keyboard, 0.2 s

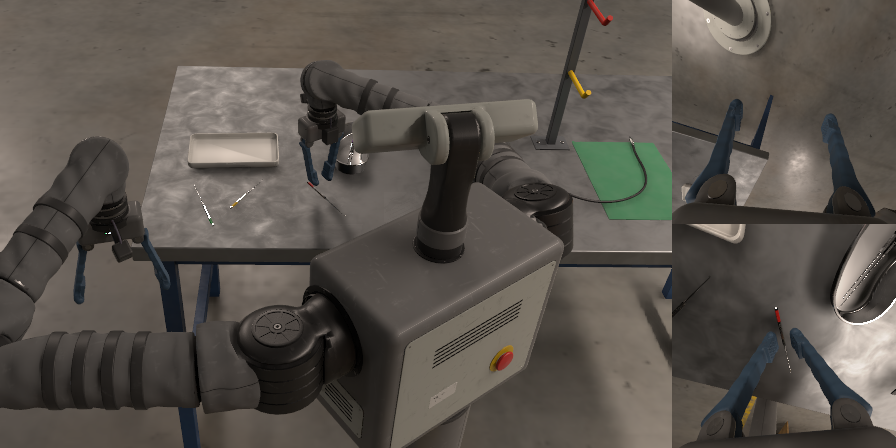R 8 1043 1418, 1 100 1, 83 -1 55, 20. L -320 913 909, 0 100 0, -96 0 -28, 124. Camera 1090, 3 64 77, 100 -4 0

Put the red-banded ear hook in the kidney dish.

R> s1
